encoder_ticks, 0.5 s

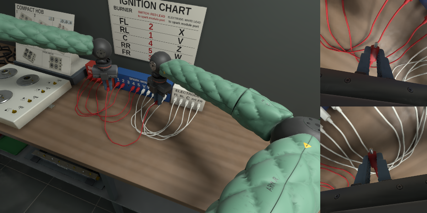R joints 84 39 -91 98 -96 86 -90, 813 -144 125, 0 -1 -100, -50 -86 0, 14. L joints 98 35 -110 96 94 -73 82, 825 128 125, 1 0 -100, 37 -93 0, 14. Torso joints 842. Base. Camera 231 -292 663, 71 16 -69, 29 -96 7
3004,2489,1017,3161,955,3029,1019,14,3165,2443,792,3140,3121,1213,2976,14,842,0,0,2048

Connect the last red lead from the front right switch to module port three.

2998,2298,1009,2973,950,3012,826,0,3135,2446,799,3025,3126,1217,2697,0,844,0,0,2048
